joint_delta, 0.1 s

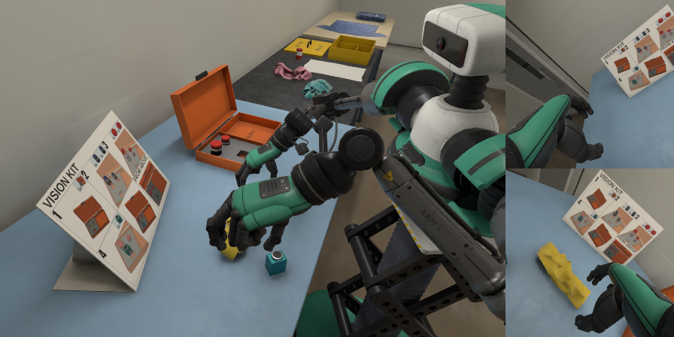R joints 48 50 -53 128 37 -83 57, 444 -113 961, -1 4 -100, 99 13 0, 66, tips 15 6 124, 24 87 125, 7 87 125, -10 40 66, -21 39 59. L joints 77 73 -46 117 69 -82 38, 500 298 1178, 14 0 -99, -99 0 -14, 56, tips 15 -11 124, 24 -82 125, 6 -83 125, -10 -40 66, -21 -39 60. Torso joints 295. Base. Camera 530 645 1555, -7 -82 -57, -100 5 6

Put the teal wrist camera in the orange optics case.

R534415446493465456520499t500500500i500499500m500499500r500500500l500500500 L501500501500501499499499t500500500i500499500m500500500r500500500l500500499 T499
